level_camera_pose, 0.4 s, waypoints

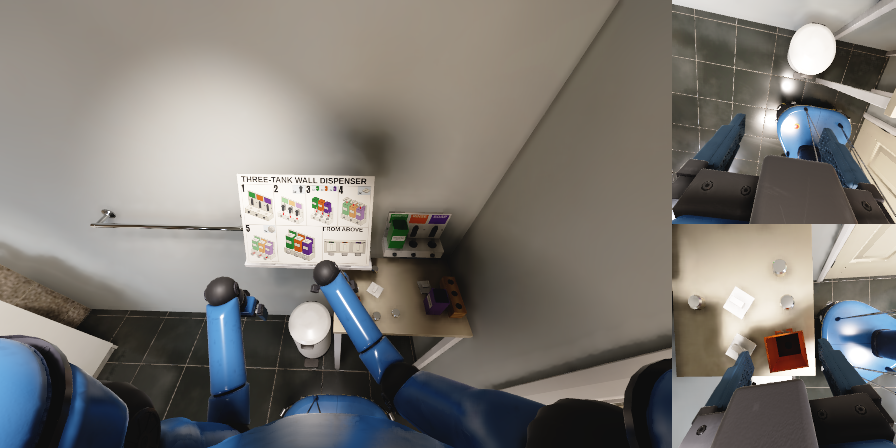R 62 774 341, 40 91 4, 11 0 -99, 83. L -289 759 282, 1 99 10, 100 0 -3, 94. Base. Camera 926, 0 74 68, 100 0 0
R516693335540591504511500401083 L428690320501599510600500497094 B500500500

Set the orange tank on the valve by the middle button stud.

R516703335540592504511500401083 L428690321
